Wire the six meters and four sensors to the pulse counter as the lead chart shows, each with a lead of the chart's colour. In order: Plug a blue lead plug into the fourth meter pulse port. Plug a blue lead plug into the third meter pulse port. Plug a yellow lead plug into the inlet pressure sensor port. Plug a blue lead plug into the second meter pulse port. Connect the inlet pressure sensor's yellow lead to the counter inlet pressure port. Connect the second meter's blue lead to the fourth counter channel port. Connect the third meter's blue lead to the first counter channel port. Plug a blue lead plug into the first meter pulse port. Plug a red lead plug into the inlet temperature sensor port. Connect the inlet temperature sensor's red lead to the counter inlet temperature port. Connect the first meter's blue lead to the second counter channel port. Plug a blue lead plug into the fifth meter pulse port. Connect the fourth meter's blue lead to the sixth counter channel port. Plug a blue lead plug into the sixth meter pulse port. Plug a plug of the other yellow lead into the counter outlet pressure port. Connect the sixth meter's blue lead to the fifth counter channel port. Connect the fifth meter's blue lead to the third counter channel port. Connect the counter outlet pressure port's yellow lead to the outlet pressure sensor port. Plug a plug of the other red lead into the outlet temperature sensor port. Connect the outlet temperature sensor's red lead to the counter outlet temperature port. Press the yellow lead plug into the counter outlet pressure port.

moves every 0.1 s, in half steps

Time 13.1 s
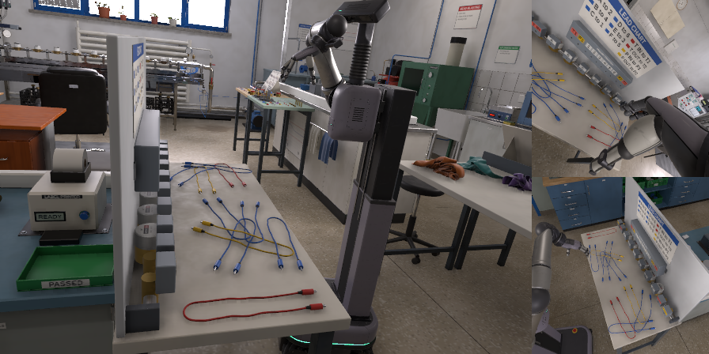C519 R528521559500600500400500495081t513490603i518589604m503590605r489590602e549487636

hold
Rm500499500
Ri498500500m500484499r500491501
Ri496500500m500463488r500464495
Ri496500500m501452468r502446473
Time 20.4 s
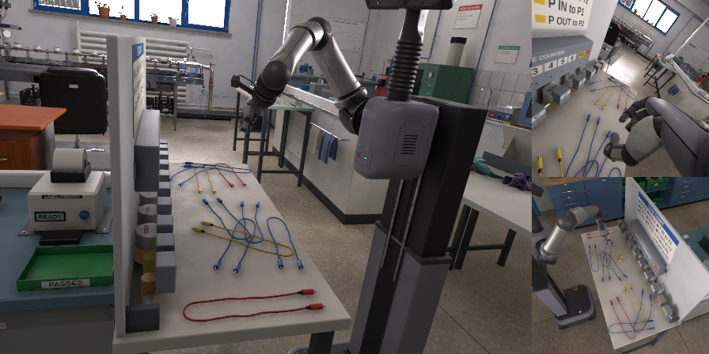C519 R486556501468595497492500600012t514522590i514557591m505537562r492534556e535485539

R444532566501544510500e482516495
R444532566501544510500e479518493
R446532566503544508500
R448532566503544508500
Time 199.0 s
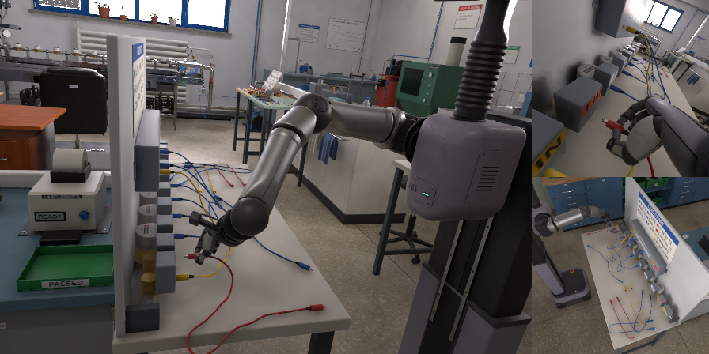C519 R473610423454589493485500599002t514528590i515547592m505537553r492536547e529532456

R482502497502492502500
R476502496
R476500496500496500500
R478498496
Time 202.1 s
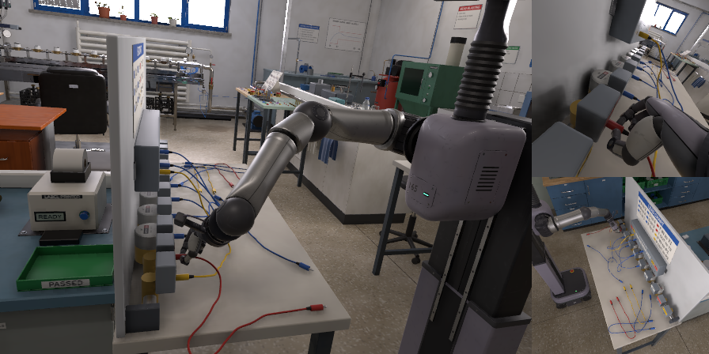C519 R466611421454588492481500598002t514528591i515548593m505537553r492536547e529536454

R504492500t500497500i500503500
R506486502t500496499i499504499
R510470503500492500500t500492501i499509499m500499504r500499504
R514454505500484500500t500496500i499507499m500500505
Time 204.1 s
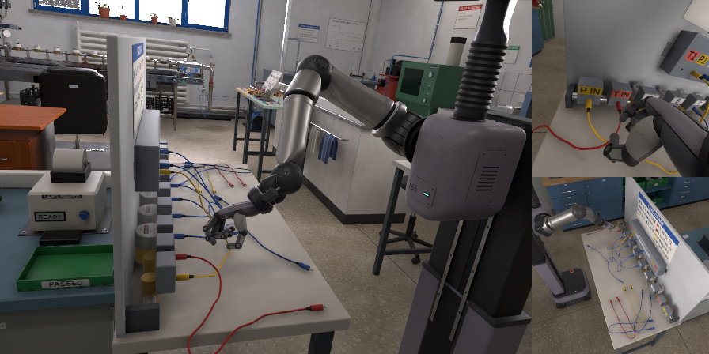C519 R487601418486587453404500529013t514522590i514557592m505537562r492534555e531511484

R541510489500454500500
R541512487500454500500
R539512489498454500500
R539512489498454500500
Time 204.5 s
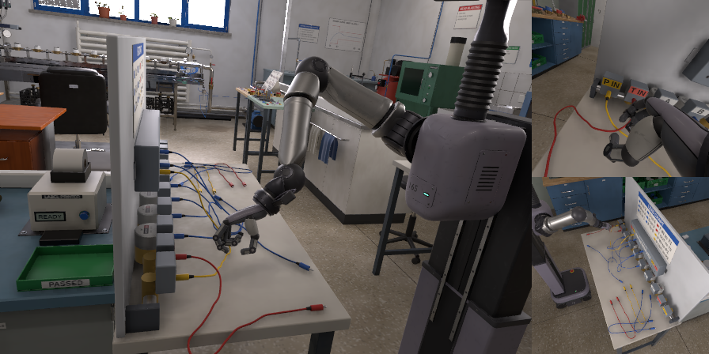C519 R495603416500587451400500501013t514522590i514557592m505537562r492534555e531513490

R539510489498454500500
R539510487498454500500
R541512487500454498500
R539512487500454500500
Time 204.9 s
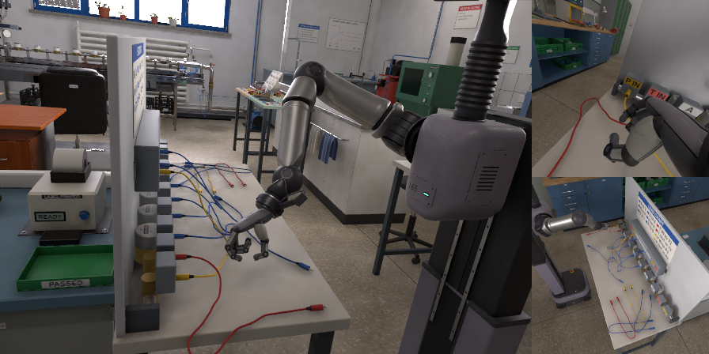C519 R502605414514587452404500472013t514522590i514557592m505537562r492534555e530516494

R539510487500454500500
R539510485498454500500
R539510485498454498500
R539510485500454498500
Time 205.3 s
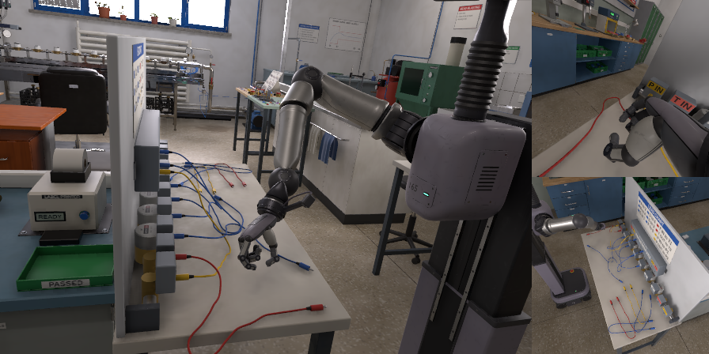C519 R510607412527586458416500446013t514522590i514557592m505537562r492534555e530519497

R539512487500454498500
R541510485500454500500
R541512485498454498500
R541510485498454498500
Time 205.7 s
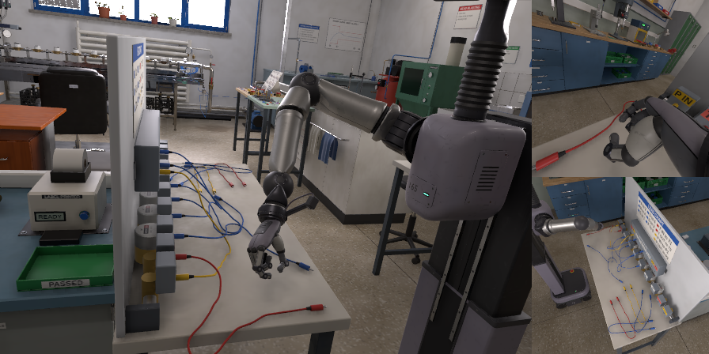C519 R517609410539586467435500424013t514522590i514557592m505537562r492534555e528523497

R539510485500454498500
R539510485500454500500
R537510485500454500500
R535510487500454500500
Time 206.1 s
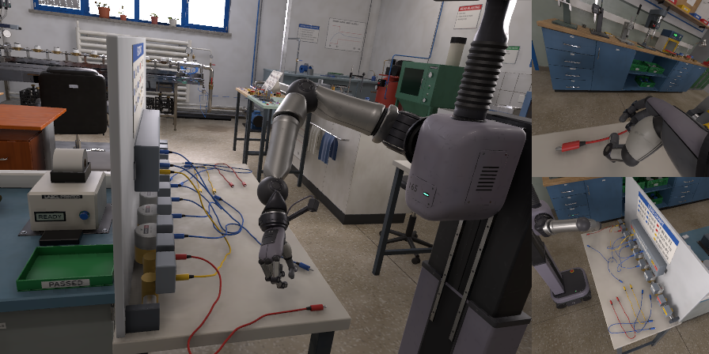C519 R524611408547586479459500409013t514522590i514557592m505537562r492534555e527527494

R531508488500454498500
R527506488500454498500
R523506488500454498500
R519506491500454500500
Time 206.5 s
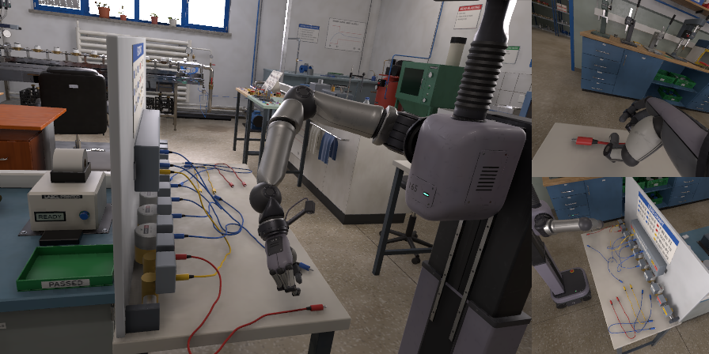C519 R529613407552585493487500401013t514522590i514557592m505537562r492534555e525531488

R516508493500454500500
R512512493500456498500
R508516493500458498500
R506518494500462498500
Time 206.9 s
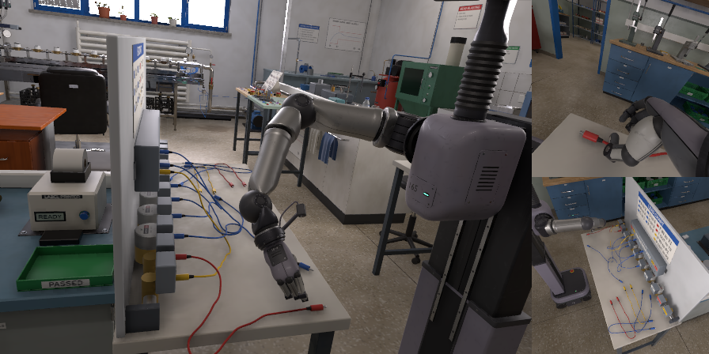C519 R531615406553585508514500401013t514522590i514557592m505537562r492534555e524536481

R504514496500474500500
R502510498500486500500
R502504500
hold
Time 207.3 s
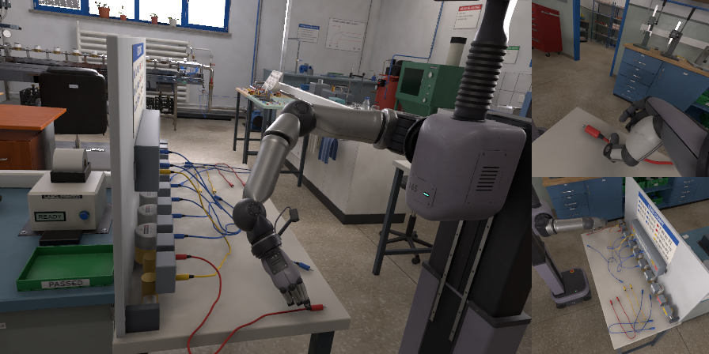C519 R531617406552585514527500404013t514522590i514557592m505537562r492534555e524539477

hold
R512508503500500502500
R523516508
R531528514500498502500
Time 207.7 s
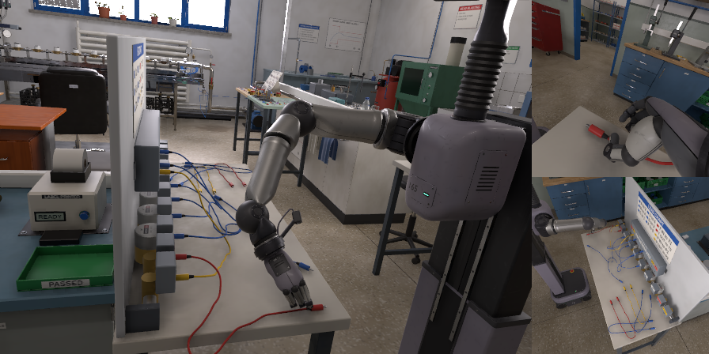C519 R533619407551585514527500404013t514522590i514557592m505537562r492534555e524539477

R535534516
R531534514
R525530508t501504500i501496500
R514522503t501505500i501495500
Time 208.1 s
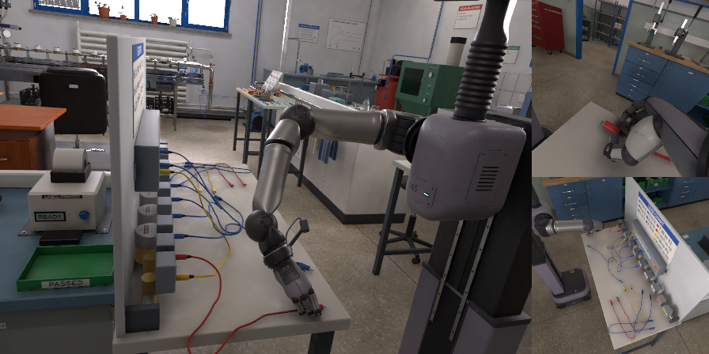C519 R538625409551585514527500404011t514523590i515556592m505537562r492534555e524541479

R508516499i500495500
R502510500i500495500
Ri500495500
Rt500501500i501495500
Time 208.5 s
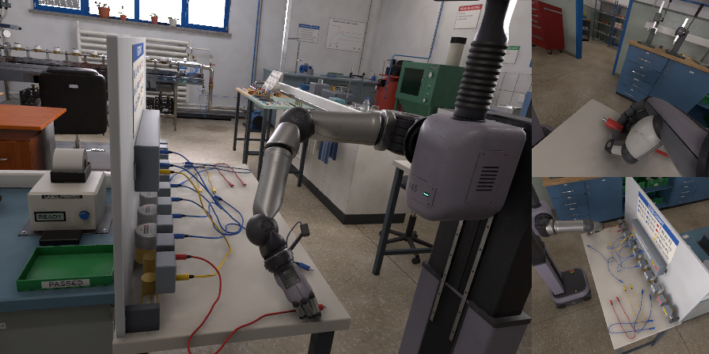C519 R539627409551585515527500404005t515527590i515551592m505537562r492534555e524543478

Rt500502500i501495500
Rt500501499i501498499
R502498498t500507496i501492495m500500498r500500498
R502494498t501513492i502487491m500500497
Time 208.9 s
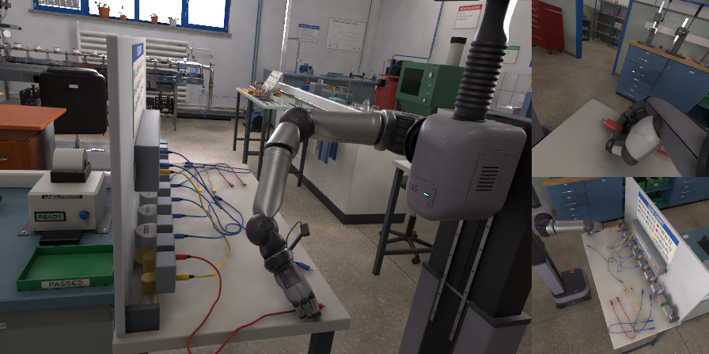C519 R538627409551585515527500404002t515527590i515547591m505537561r492534554e524543478

R502488498t502515492i503486491r500500497
R502476500t502516492i503485491m500500497
R502466500m500500497r500500498
R502454500r500500498
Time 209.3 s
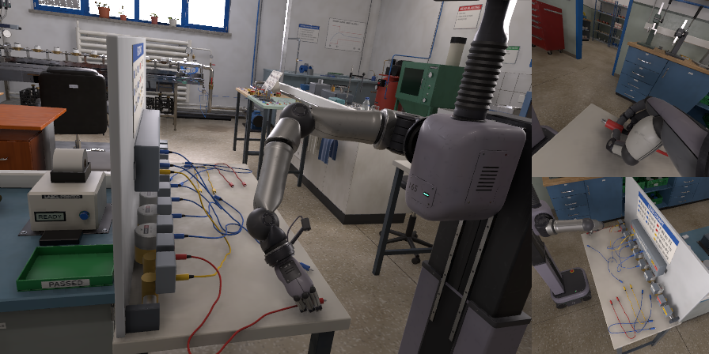C519 R538622409550585514527500404002t514528590i516547592m505537558r492534552e524540479

R504450500m500500497r500500498
R504454500
R504464498m500500498r500500498
R502478498m500500498r500500498
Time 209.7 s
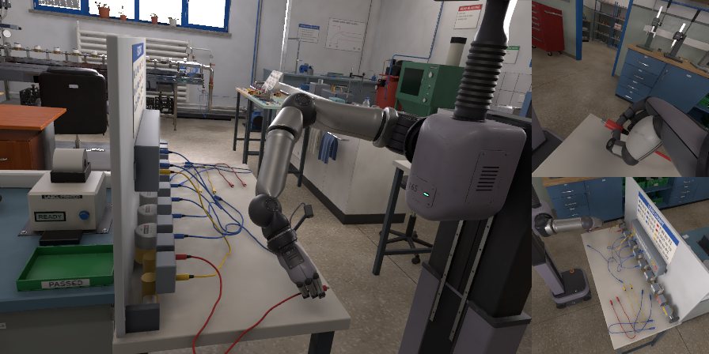C519 R539615409550585514527500404002t514528590i516547592m505537555r492534550e524534481

hold
hold
Rt503516491m500501498r500501499
hold
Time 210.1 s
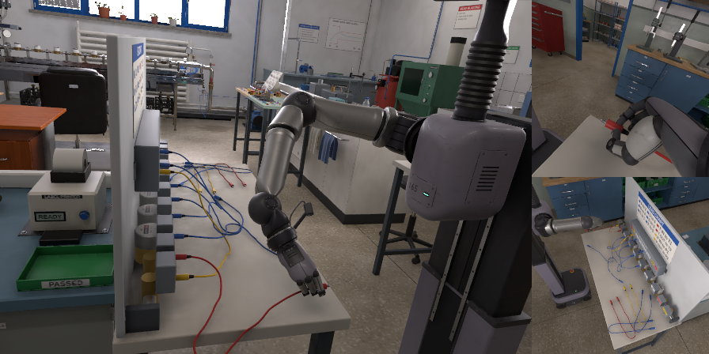C519 R539614409551585514527500404002t515528590i516547592m505537553r492535548e524534481

hold
R502498500500508500500
R500498502500516500500t502517490i503485489r499501499
R498498504500528500500
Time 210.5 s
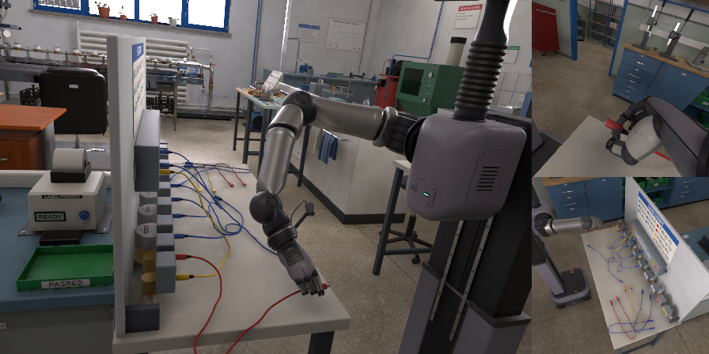C519 R539614409551585511521500402002t515528590i516547592m505538552r491536547e524533482

R496498504500538500500
R494494506500544500500
R491492511500546500500
R487490513500546500500
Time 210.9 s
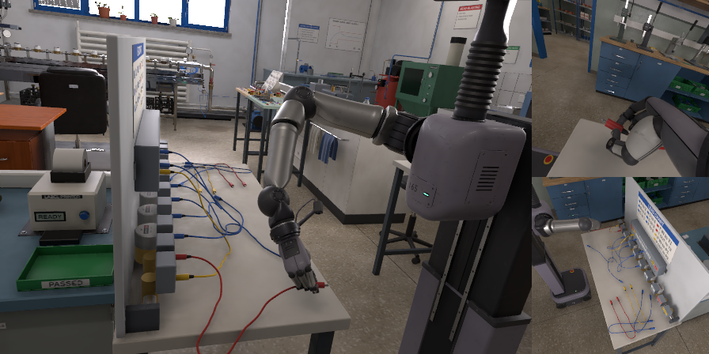C519 R537613410553585497495500400002t515528590i516547592m505538552r491536547e525531489

R481490515500548500500
R477488518500546500500
R473484520500546500500
R468482524500546502500
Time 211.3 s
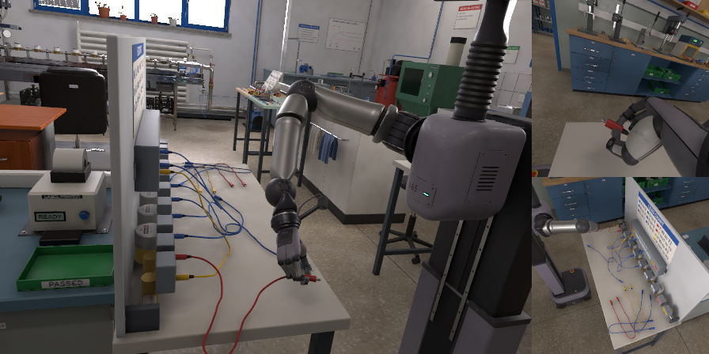C519 R532611413550585482466500406002t515528590i516547592m505538552r491536547e527527497

R464480527502546502500
R462478527502546500500
R460478527500546500500
R460478527500546500500
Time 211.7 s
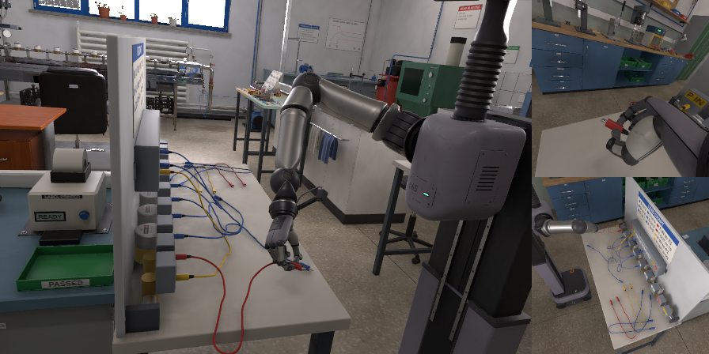C519 R525608418542585469441500420002t515528590i516547592m505538552r491536547e531522504

R460478529500546502500
R460476529500546502500
R460476529500546500500
R460476527502546500500
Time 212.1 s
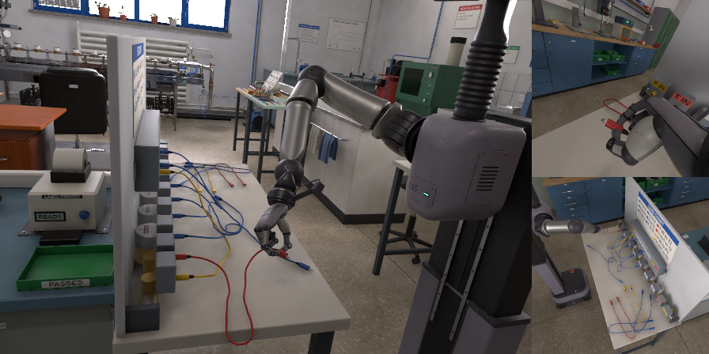C519 R518604422533585459422500437002t515528590i516547592m505538552r491536547e535518509

R460478527502546500500
R460478527502546502500
R460478527500546500500
R460476527500546500500
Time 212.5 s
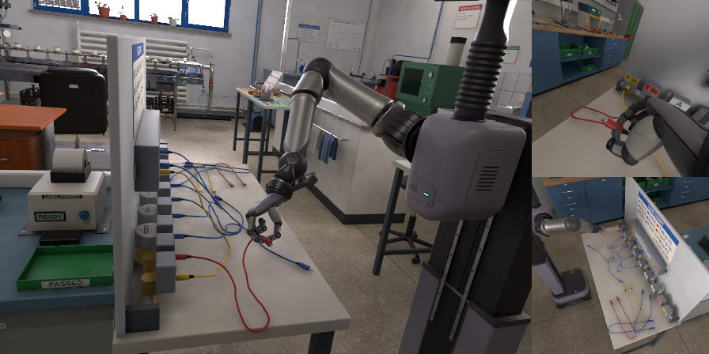C519 R509600428519585451406501465002t515528590i516547592m505538552r491536547e538513510

R460478527500546500500e510480499
R460478527502546502500e510480497
R460478527502548502500
R460478527502548500500
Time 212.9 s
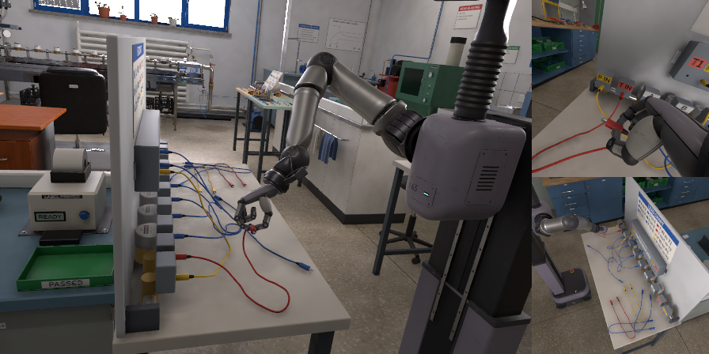C519 R501596433504586448400500494002t515528590i516547592m505538552r491536547e540509510

R462476525500546500500
R460476525500546500500
R460476525500546502500
R460476525502546502500
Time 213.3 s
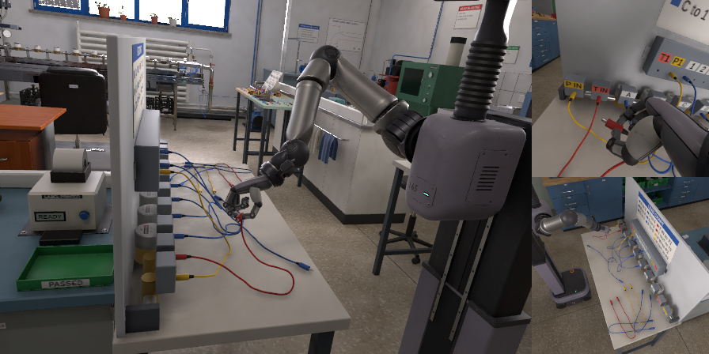C519 R493592438489586449403500522002t515528590i516547592m505538552r491536547e541504507

R460476523502546500500t503517490
R460478523502546500500
R460478523500548500500
R460476525500546502500
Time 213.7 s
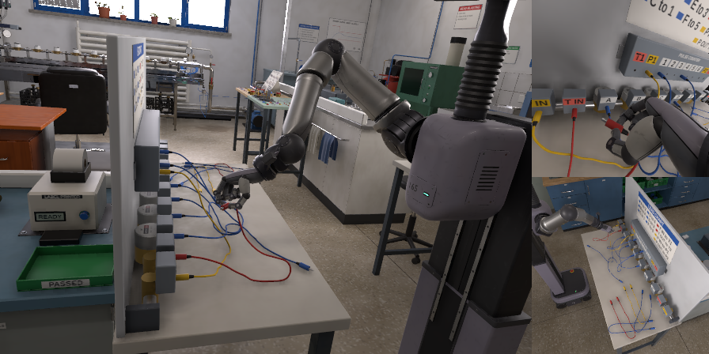C519 R485588443475586455413501550002t515528590i516547592m505538552r491536547e541501501

R460476525500546500500
R462476523502546500500
R462476523502548500500e492496468
R460478523502546500500
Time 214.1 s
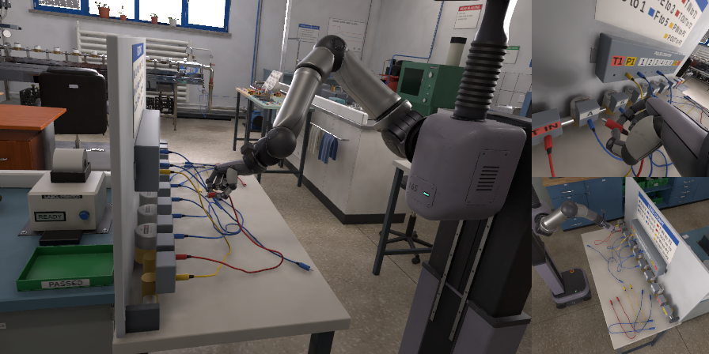C519 R477584448463586465431500572002t515528590i516547592m505538552r491536547e540499495

R460478523500546500500
R460478523500546500500
R460476523500546500500
R459476521502546500500
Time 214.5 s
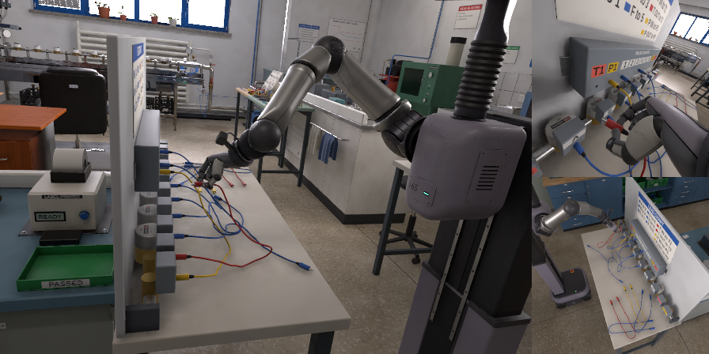C519 R469580453455586476454501589002t515528590i516547592m505538552r491536547e538499490

R461478521502546500500
R463480519502544502500
R467482518500540502500
R473484516500526502500
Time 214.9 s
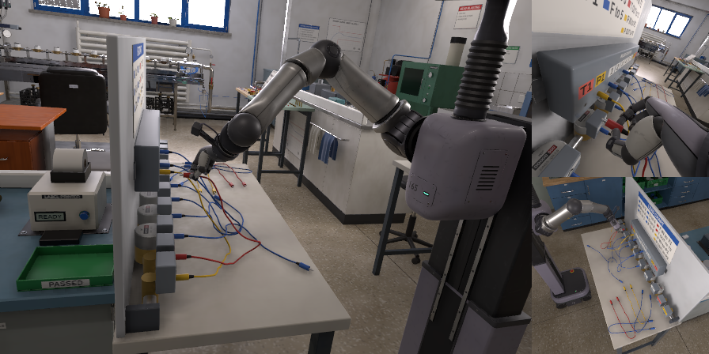C519 R462577457450586489479500598002t515528590i516547592m505538552r491536547e536502484

R477484514500514500500
R481488511
R483492509
R484502505
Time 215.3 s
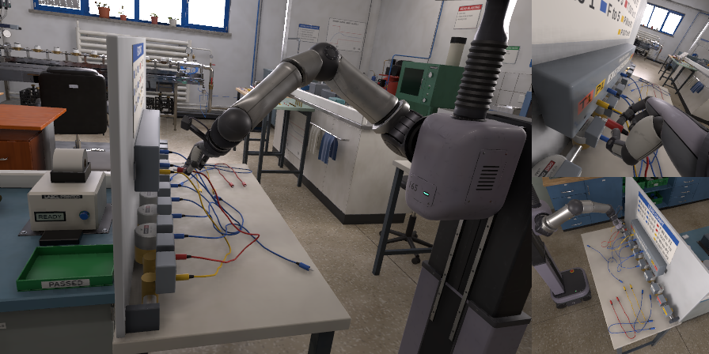C519 R458576459450586491483500599002t515528590i516547592m505538552r491536547e535504483

R486514501
R486522499
R488526497
R490520497
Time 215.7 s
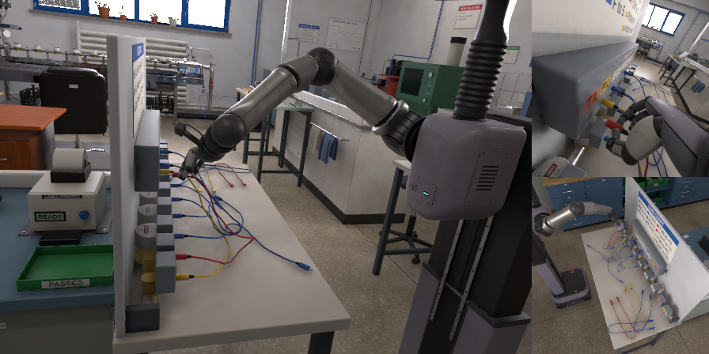C519 R455579459450586491483500599002t515528590i516547592m505538552r491536547e533507482

R496512496
R498504498
hold
hold
hold
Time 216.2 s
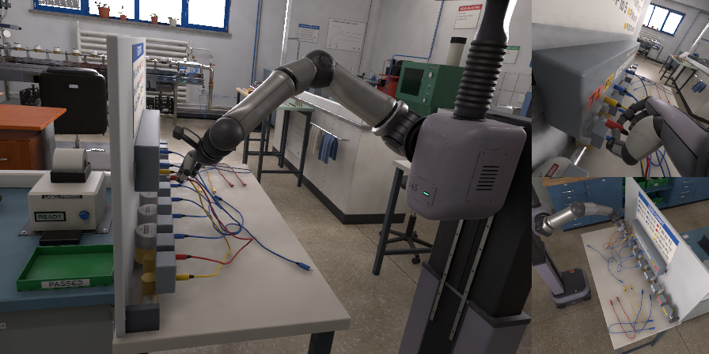C519 R454581459450586491483500598002t515528590i516547592m505538552r491536547e532508481

R494498496502496496500
R488498495502492494500
R483500493
R483498493
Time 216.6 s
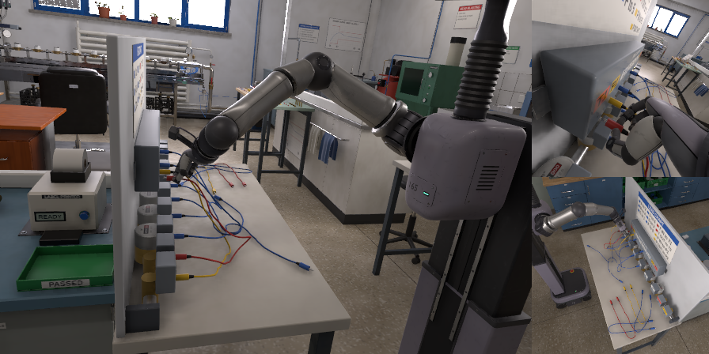C519 R452581459453588490480500598002t515528590i516547592m505538552r491536547e531510481

R483498493
R483498493
R490498495500500500500
hold
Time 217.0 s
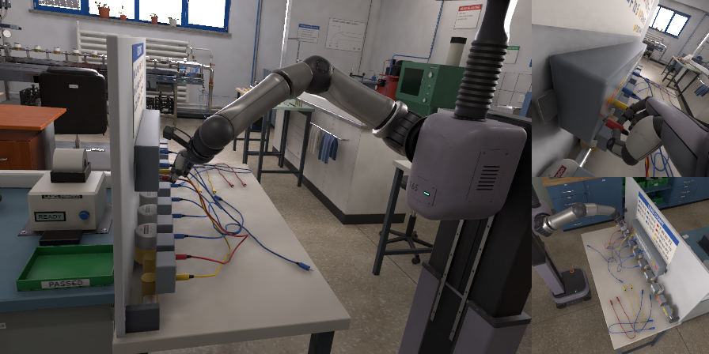C519 R450581458453588490480500598002t515528590i516547592m505538552r491536547e530512479

R496498496
hold
hold
R494498494t505521486i505480485
R489498491t505523485i505479483
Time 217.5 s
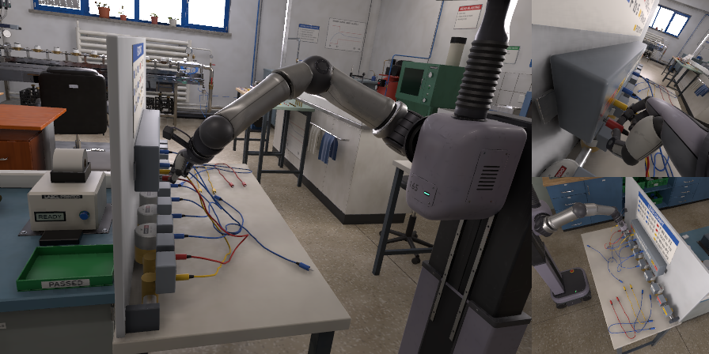C519 R450581458453588490480500598002t515528590i516547592m505538552r491536547e530512479

R487498489
R485496489
R483496489
R481496489
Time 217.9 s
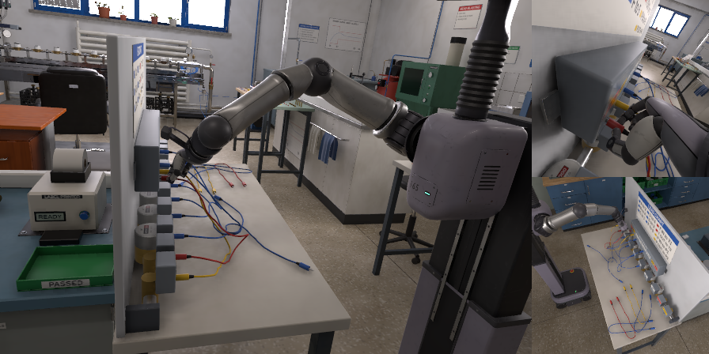C519 R449581458453588490480500598001t515529590i515547592m505538552r491536547e530513478

R479498489
R483498489
Rt504522485
R487498491
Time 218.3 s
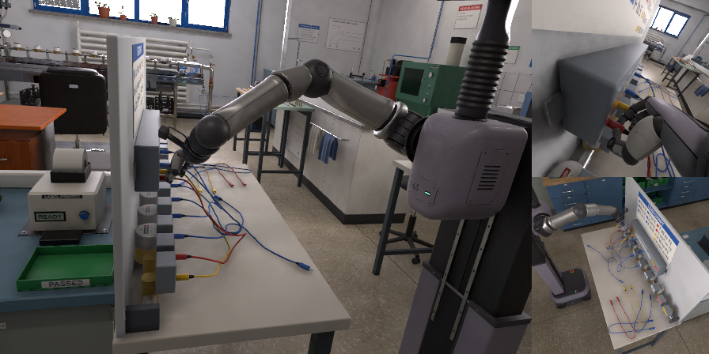C519 R448581457453588490480500598001t514529590i515548592m505538552r491536547e529514477

R494498494
R502498498
R506498500
R508498499
